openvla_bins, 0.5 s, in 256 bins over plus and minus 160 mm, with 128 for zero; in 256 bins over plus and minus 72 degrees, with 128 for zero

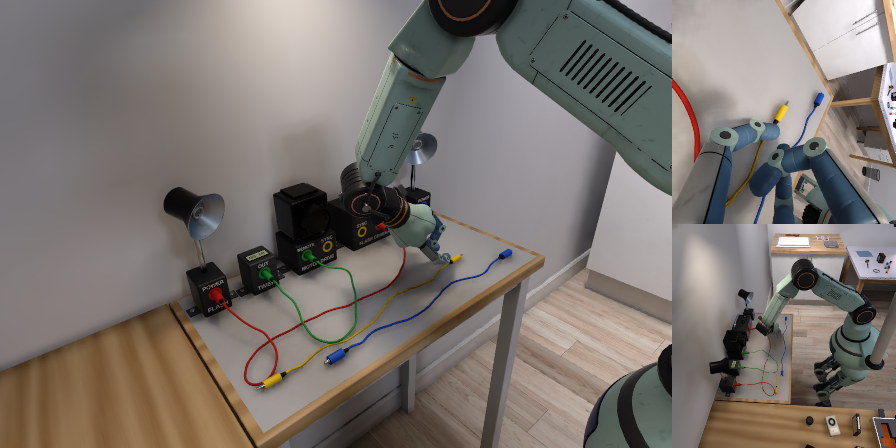R 221 48 848, 70 43 58, 66 -7 -75, 23, tips 0 -14 141, -18 -11 95, -20 11 146. Base. Camera 494, -6 -89 -46

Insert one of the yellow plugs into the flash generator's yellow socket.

155 138 153 128 129 129 41 128 128 128 128 128 128 128 128 128 128 128 128
